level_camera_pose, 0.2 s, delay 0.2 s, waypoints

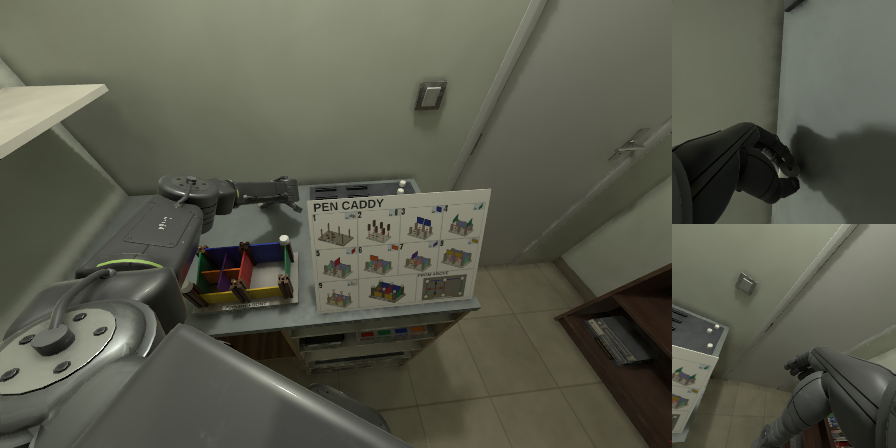R 428 113 252, 0 100 0, 39 0 92, 81, tips 13 -11 103, 18 89 104, 3 90 105, -10 90 102, -24 88 86. L -272 576 603, -71 70 -7, 9 0 -100, 16, tips 12 -26 104, 20 -53 104, 5 -56 105, -9 -36 47, -18 -35 43. Base. Head 23 49. Camera 598, 0 75 66, 100 0 0
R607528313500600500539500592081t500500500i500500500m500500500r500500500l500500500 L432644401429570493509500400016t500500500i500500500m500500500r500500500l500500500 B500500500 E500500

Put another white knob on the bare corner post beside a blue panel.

L432645401437577494509501400001t501485495i499505499m500511496r501501500l501501500
